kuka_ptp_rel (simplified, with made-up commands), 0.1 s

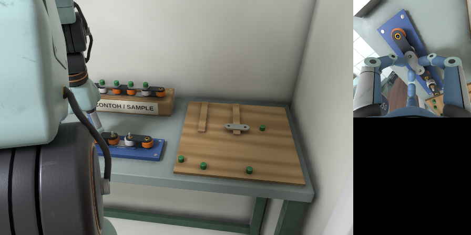R joints -21 21 128 -4 19 86, 356 151 896, 8 6 -100, 48 -88 -1, 24, tips 0 -21 132, 20 11 133, -15 8 132. Torso joints 285. Base. Camera -169 -153 1326, 81 13 -57, 15 -99 -1

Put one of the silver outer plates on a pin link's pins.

PTP_REL {A1 0.06, A2 0.05, A3 -0.04, A4 0.01, A5 -0.02, A6 -0.07}
GRIP(9.3)
